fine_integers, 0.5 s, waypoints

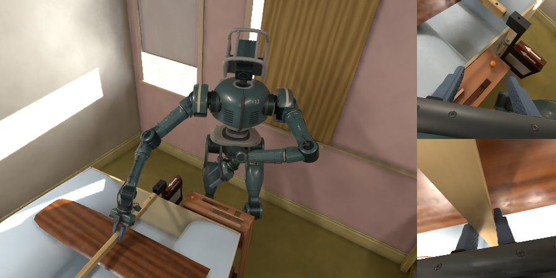R 601 -542 720, 55 -20 -81, 38 93 3, 24. L 318 -130 842, 9 -68 -73, -99 -14 0, 70. Base. Camera 1414 -127 1873, -82 -2 -58, -5 100 4
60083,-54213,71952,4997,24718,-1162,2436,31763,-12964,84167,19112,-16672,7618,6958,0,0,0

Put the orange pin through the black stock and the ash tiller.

59502,-55913,70447,5385,25091,-1667,0,29855,-17538,74200,18276,-17352,7292,6958,6,8,1
